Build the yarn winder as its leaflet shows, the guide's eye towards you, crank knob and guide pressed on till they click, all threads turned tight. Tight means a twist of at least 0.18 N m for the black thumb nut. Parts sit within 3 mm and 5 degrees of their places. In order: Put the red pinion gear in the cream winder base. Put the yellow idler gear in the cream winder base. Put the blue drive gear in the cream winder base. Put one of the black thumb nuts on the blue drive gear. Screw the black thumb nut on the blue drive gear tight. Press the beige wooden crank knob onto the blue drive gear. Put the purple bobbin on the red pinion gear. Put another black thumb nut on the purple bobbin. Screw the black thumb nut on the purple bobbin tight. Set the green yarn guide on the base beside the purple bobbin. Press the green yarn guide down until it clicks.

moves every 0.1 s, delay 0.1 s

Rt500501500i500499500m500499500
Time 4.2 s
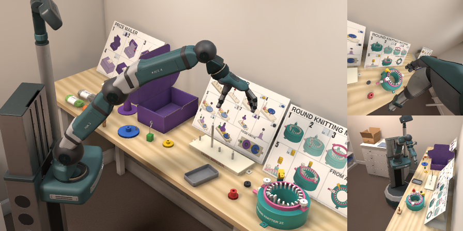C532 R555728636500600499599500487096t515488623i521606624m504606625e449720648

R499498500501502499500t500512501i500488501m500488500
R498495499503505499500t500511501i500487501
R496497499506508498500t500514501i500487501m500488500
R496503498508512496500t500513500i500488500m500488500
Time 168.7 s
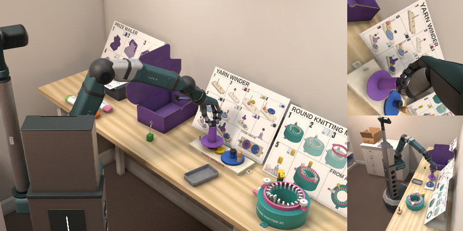C532 R543792713524594477570500572020t514526624i522562625m504560625e436712670

R501499498509515507500t506524492i499485494m501490496
R501499497509515506500
R501499497509515506500i498486495
R501499497509515505500t509524492i498487495
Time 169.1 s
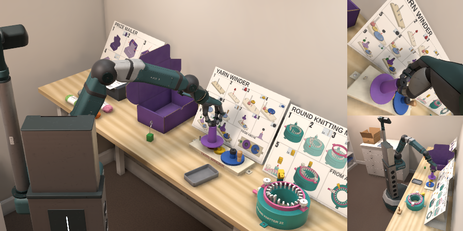C532 R543792713508599488585499553019t510527624i522560625m505561625e437712670

R501499496510515504500
R500499496510515504500t513525492
R500499496510515504500
R500499495510516503500
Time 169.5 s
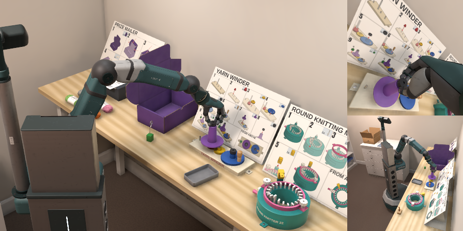C532 R543792713500600501594499533019t508527623i522560625m505562625e438712670

R500499495511516502500t516524492m500487495
R500499496511515502500
R499500496511515501500
R499500495511515501500
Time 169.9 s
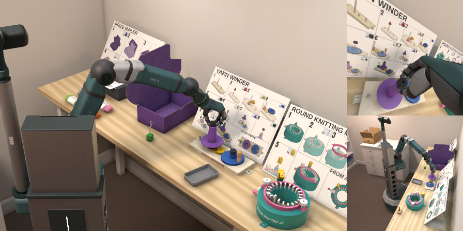C532 R543791713499598517599499511019t512527623i522561625m504562626e437712669

R499500495512515500500
R499500495512514499500
R498500494511512499500t503521493i498487495m500486494
R498500494509510500500
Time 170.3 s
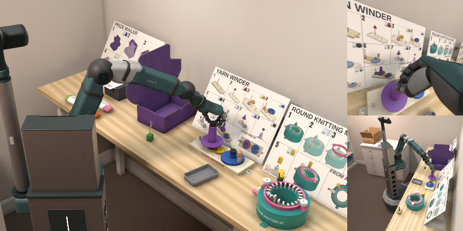C532 R543791713504594534600499491017t520529623i522559625m504563626e434710668

R498500494506507500500t498517494m500485494
hold
Rt496516494
hold
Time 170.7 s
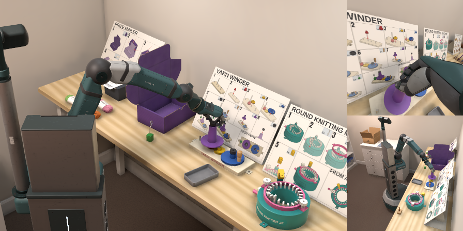C532 R544791713509590542598499481013t523532623i521558624m503562625e433710667

Rt495519493m501489496
R499499498500500500500
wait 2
R499499497
Rt498512497i500494498m501493498
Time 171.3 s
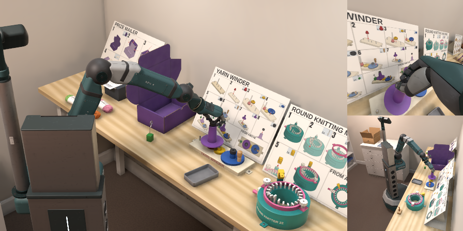C532 R544791713509590542598498482013t522532623i521557624m503562625e433710667

Rt500502500i500499500m500499500
Rt500498500i500502500m500502500
Rt500497500i500504500m500504500
R499500499t498493500i499510500m500509500
Rt494491501i500511500m500508500
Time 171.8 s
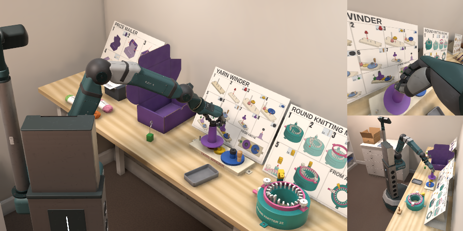C532 R544791713509590542598499481019t523529623i521561625m503564626e433710667

Rt492491500i500510500
Rt494497500i500505500m501501499
Rt497501500i500501500
hold
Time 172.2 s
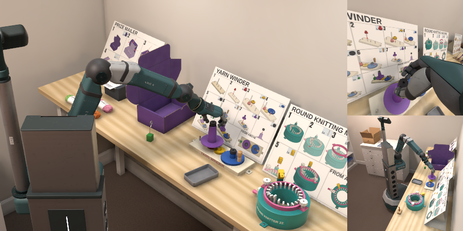C532 R543791713509590542598499481036t515521624i521572625m504571625e433710667

hold
R498486498500500501500t500498501i500502501m500503501
R495473497499499501500t500498500
R486469501496495500500t500498500
R477474506494491499500m500501500
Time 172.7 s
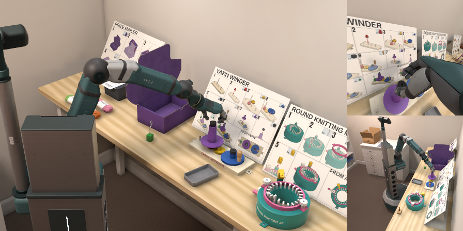C532 R542785712508591541598499482038t515521625i521573626m504573625e430709666

R468483510492488499500
R463492512491485499500
R462498513491484498500
R462502513491484498500
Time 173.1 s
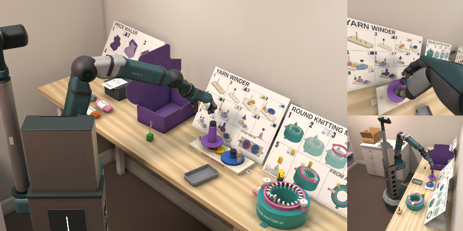C532 R529778715504595532600496499039t515520624i521574626m504574625e420706664

R462503514491484499500
R463504514491484499500
R463504514491483498500
R463503514492483498500
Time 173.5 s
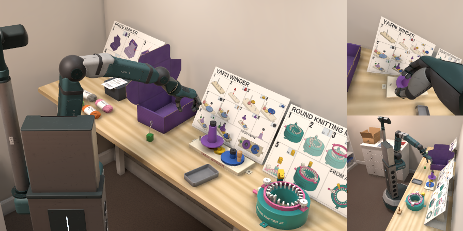C532 R513779719501598519597495524039t515520624i521574626m504574625e410704661

R464503514492484498500
R465504514493484498500
R465504513493483498500
R465504513493483498500
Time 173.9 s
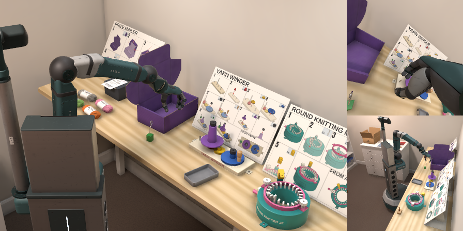C532 R498781724502600507587495548039t515520624i521574626m504574625e403704657

R465506513493483498500
R466509512494483497500
R468515511494484497500
R471521511495485498500
